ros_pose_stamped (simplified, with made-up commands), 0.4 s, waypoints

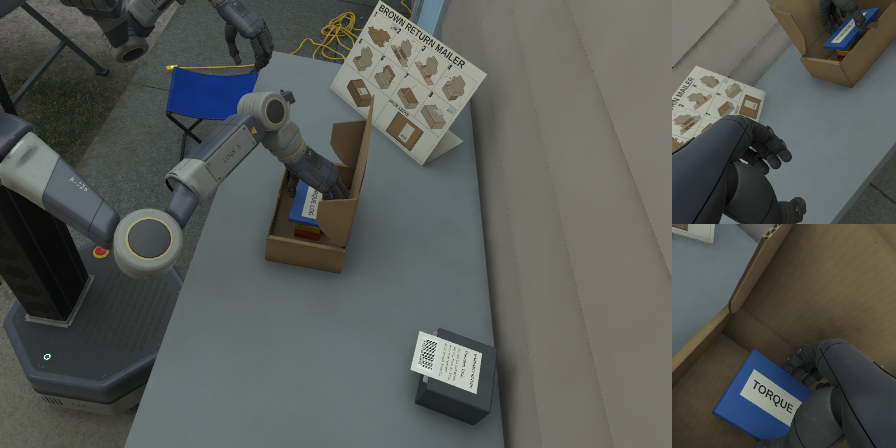R 576 12 896, 0 0 -100, 100 -1 0, 75, tips 16 2 124, 21 92 126, 4 92 125, -12 92 121, -27 87 110. L 363 335 962, 13 -5 -99, -93 33 -14, 40, tips 15 -19 124, 21 -74 126, 4 -75 125, -12 -75 122, -28 -77 109. Base. Camera 584 -675 1663, 5 63 -77, 98 11 15
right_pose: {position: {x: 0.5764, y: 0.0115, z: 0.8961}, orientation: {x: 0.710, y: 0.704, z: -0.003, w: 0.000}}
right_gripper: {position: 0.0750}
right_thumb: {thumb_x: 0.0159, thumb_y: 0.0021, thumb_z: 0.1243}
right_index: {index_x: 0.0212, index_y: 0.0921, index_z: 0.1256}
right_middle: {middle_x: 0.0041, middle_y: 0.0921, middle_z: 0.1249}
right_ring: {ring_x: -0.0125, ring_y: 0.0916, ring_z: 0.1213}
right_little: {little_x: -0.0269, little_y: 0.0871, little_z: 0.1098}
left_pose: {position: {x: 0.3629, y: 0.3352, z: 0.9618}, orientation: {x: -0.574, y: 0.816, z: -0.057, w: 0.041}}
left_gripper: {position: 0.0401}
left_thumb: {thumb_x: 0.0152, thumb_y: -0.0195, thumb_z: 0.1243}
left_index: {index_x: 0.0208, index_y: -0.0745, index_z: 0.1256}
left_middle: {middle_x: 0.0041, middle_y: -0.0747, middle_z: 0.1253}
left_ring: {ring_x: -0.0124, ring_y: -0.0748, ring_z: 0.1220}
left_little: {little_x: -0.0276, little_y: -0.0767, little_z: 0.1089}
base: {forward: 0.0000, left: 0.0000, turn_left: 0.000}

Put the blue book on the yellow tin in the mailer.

right_pose: {position: {x: 0.5769, y: 0.0111, z: 0.8722}, orientation: {x: 0.709, y: 0.705, z: -0.001, w: 0.000}}
right_gripper: {position: 0.0604}
right_thumb: {thumb_x: 0.0158, thumb_y: 0.0217, thumb_z: 0.1243}
right_index: {index_x: 0.0212, index_y: 0.0833, index_z: 0.1263}
right_middle: {middle_x: 0.0042, middle_y: 0.0874, middle_z: 0.1253}
right_ring: {ring_x: -0.0119, ring_y: 0.0867, ring_z: 0.1213}
right_little: {little_x: -0.0281, little_y: 0.0890, little_z: 0.1093}
left_pose: {position: {x: 0.3629, y: 0.3347, z: 0.9618}, orientation: {x: -0.574, y: 0.815, z: -0.062, w: 0.046}}
left_thumb: {thumb_x: 0.0148, thumb_y: -0.0196, thumb_z: 0.1249}
left_index: {index_x: 0.0211, index_y: -0.0747, index_z: 0.1258}
left_middle: {middle_x: 0.0042, middle_y: -0.0748, middle_z: 0.1253}
left_ring: {ring_x: -0.0124, ring_y: -0.0749, ring_z: 0.1220}
left_little: {little_x: -0.0278, little_y: -0.0775, little_z: 0.1090}
base: {forward: -0.0002, left: 0.0000, turn_left: 0.000}
